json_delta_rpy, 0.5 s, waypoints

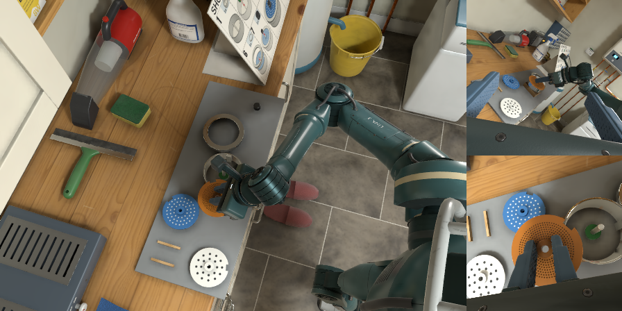R 485 -196 119, 56 -9 -83, -15 -99 0, 20. L 430 201 297, 35 -94 -7, -84 -34 42, 110. Base. Camera 354 106 1064, 11 -39 -91, -98 -19 -4

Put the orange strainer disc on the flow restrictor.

{"right": {"position": {"x": -38.3, "y": -41.1, "z": 2.2}, "rotation": {"roll": -0.2, "pitch": 0.4, "yaw": -32.5}, "grip": 0.00}, "left": {"position": {"x": 0.0, "y": 0.0, "z": -0.2}}}
